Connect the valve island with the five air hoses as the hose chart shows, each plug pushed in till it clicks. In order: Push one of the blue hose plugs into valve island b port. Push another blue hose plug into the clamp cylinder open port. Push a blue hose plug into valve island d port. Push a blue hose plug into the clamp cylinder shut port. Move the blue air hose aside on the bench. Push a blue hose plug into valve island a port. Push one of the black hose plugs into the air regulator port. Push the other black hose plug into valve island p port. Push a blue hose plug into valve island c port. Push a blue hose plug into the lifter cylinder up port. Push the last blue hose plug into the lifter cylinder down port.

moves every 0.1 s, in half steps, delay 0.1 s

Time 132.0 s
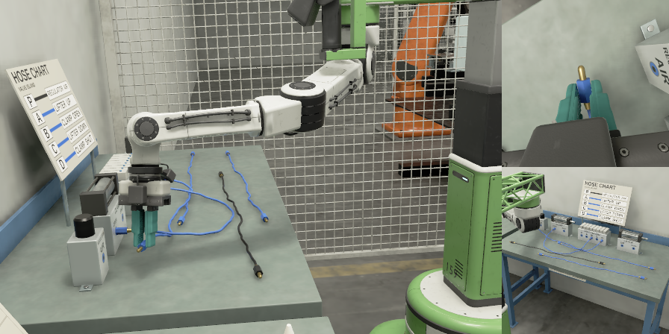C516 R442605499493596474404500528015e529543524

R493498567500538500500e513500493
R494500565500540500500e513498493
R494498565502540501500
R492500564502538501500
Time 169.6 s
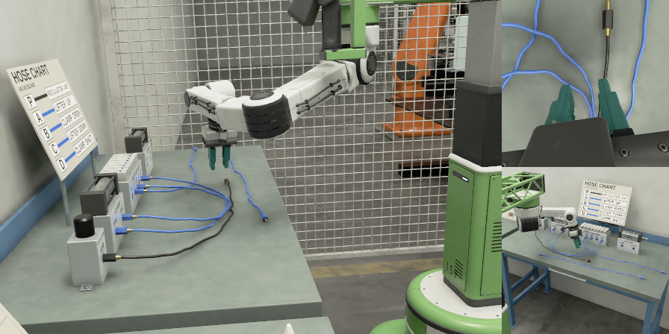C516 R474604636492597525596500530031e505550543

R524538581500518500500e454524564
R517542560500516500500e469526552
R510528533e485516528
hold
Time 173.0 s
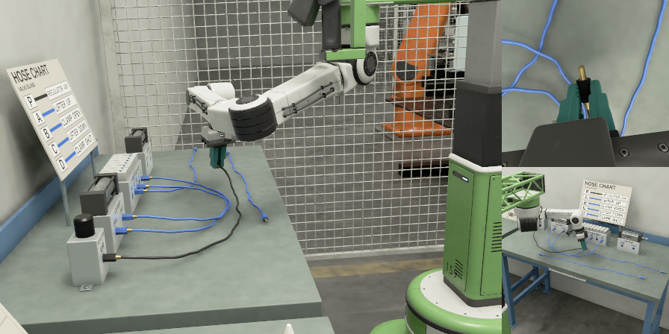C516 R468605638486596522583499556013e502552547

R450500445500460500500e520494477
R452500446500460500500e516492479
R453498449499460502500e514498483
R451498448499460502500e512498486
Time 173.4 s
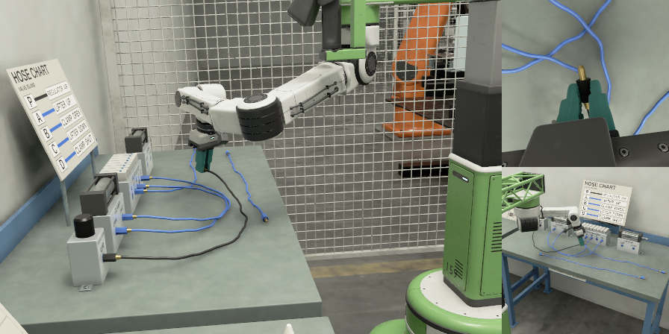C516 R458605627480596517563499578013e506551542

R451500448500460500500
R452500446500460500500
R452500446500460500500
R452498446499460502500
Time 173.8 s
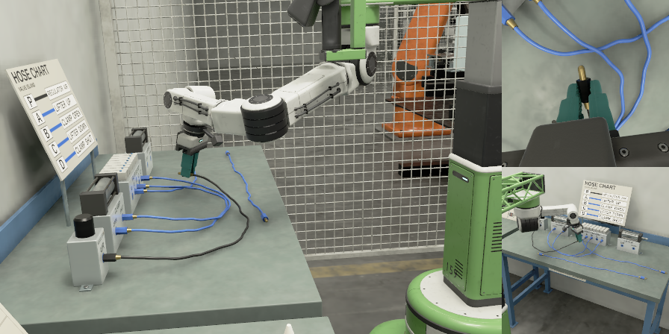C516 R447605615476596511537499593013e508551540

R450500445499460502500
R447504443500460500500e497494501
R439514444500460500500
R436526451500462500500
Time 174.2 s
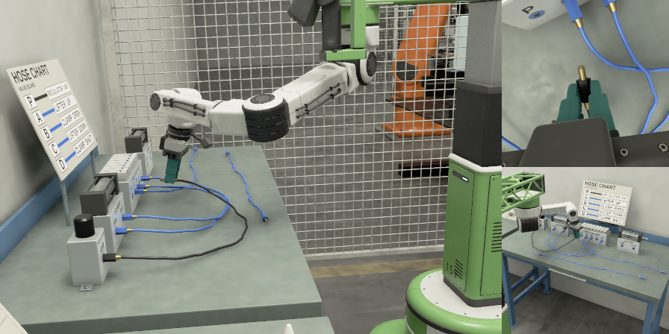C516 R436607603474596503508499600013e508551540

R440540467500472500500
R451546482497482501500
R470530493499490502500
hold
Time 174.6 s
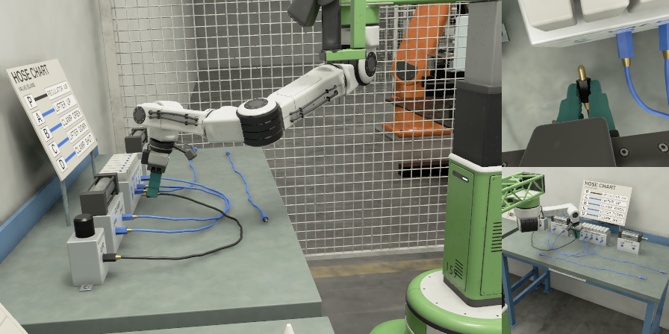C516 R426615598474597499493500600013e504555545

R500500500
hold
hold
hold
R495498504
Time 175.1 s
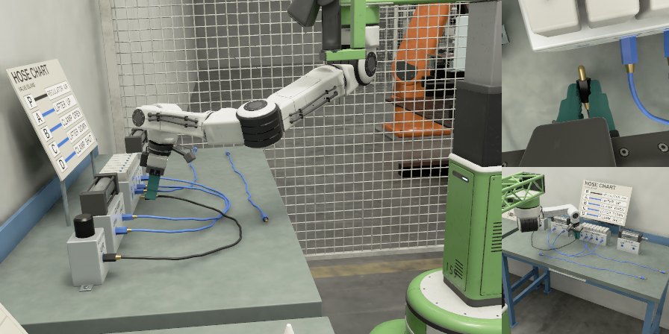C516 R426615598473596499492499600013e504555545

R491498509
R488498509
R489498508497500501500
R488498505
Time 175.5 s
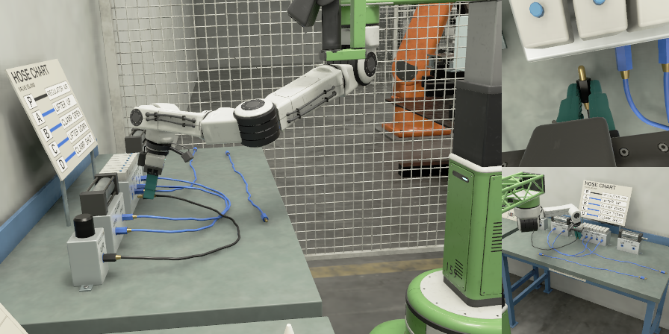C516 R424615599473596498492500600013e502554547

R487500502
R486500501e492492507
R484500500
R482498499
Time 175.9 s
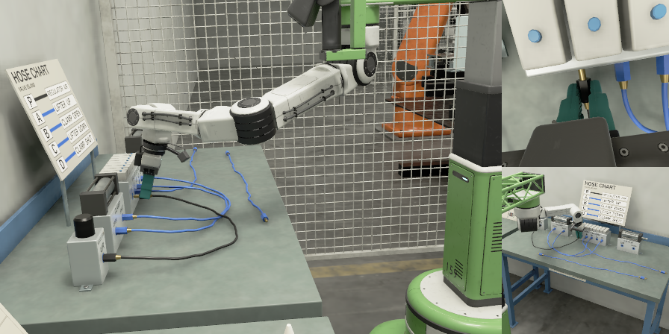C516 R420615600473596498492500600013e500553549

R484498500
R479500500
R478500499
R478500499
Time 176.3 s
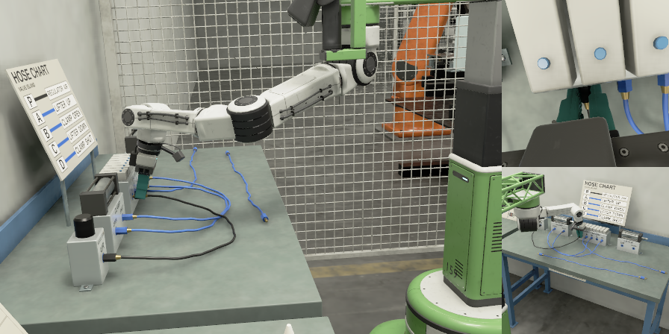C516 R418614599475597497492501600013e499553551

R473500499
hold
hold
R490502501
